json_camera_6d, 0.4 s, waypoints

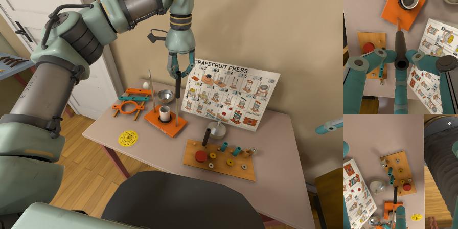R 423 67 290, 0 68 73, -88 35 -32, 142, tips 0 -82 147, 71 41 147, -71 41 147. L 26 -151 499, 1 65 76, -32 -72 61, 14, tips 0 16 146, 13 -7 146, -13 -7 146. Base. Camera 599, 0 -68 -73
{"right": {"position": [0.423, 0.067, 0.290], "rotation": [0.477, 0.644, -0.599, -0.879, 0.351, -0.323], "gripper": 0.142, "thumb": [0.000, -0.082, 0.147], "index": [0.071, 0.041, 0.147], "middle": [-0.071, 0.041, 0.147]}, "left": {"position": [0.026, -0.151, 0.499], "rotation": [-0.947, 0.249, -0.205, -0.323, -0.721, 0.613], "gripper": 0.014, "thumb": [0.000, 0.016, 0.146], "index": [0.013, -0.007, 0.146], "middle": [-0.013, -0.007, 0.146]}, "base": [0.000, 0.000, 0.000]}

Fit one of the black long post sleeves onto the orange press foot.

{"right": {"position": [0.422, 0.066, 0.290], "rotation": [0.477, 0.643, -0.599, -0.879, 0.351, -0.323], "gripper": 0.142, "thumb": [0.000, -0.082, 0.147], "index": [0.071, 0.041, 0.147], "middle": [-0.071, 0.041, 0.147]}, "left": {"position": [0.023, -0.104, 0.548], "rotation": [-0.918, 0.397, 0.008, -0.341, -0.798, 0.496], "gripper": 0.000, "thumb": [0.000, 0.006, 0.142], "index": [0.002, 0.002, 0.139], "middle": [-0.001, 0.003, 0.139]}, "base": [0.000, 0.000, 0.000]}
